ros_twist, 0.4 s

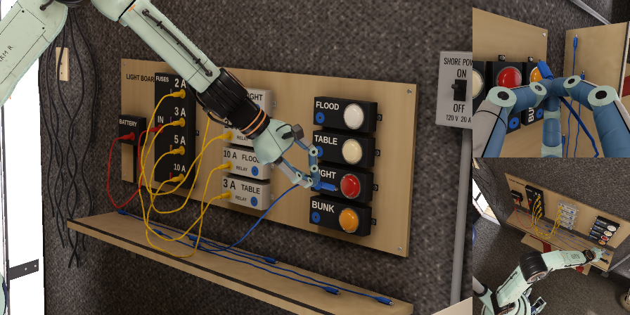R 607 -259 272, 70 -23 -67, -61 29 -74, 0, tips 0 -5 146, 6 3 145, -5 4 147. Base. Camera -320 -1475 583, 52 84 -18, 85 -52 2

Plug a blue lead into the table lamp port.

twist: {linear: {x: -0.010, y: -0.047, z: 0.175}, angular: {x: -0.21, y: -0.31, z: 0.47}}
gripper: {position: 0.037}
thumb: {thumb_x: 0.000, thumb_y: 0.011, thumb_z: -0.010}
index: {index_x: -0.012, index_y: -0.008, index_z: -0.016}
middle: {middle_x: 0.012, middle_y: -0.006, middle_z: -0.018}
cmd_vel: {linear: {x: 0.000, y: 0.000}, angular: {z: 0.000}}
